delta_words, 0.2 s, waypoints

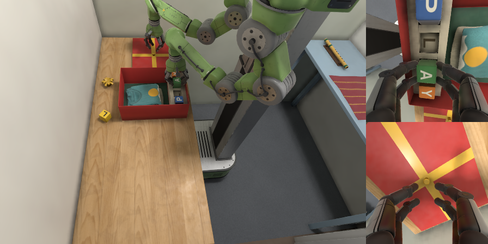R -92 821 1054, 0 100 0, -92 0 40, 32, tips 18 -24 147, 18 24 147, -18 24 147, -18 -24 147. L 44 779 745, 11 99 2, -99 11 -11, 34, tips 18 25 146, 18 -25 146, -18 -25 146, -18 25 146. Base. Camera 894, 8 84 54, 100 -10 0

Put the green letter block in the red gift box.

R right 0 close 1i500500500m500500500r500500500 L down 2 close 15t500482494i500522493m500523492r500476492 B500500500
